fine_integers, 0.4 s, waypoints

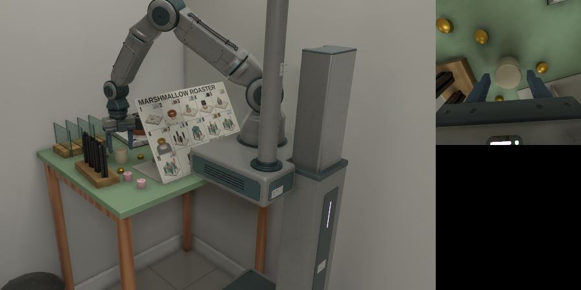R 534 239 57, 0 0 -100, -26 -97 0, 65. Base. Camera -675 960 617, 65 -67 -37, -71 -70 2
53401,23853,5717,-31139,4076,-6,6487,0,0,0

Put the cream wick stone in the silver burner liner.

53413,23946,5774,-31139,4073,-15,3797,0,0,0
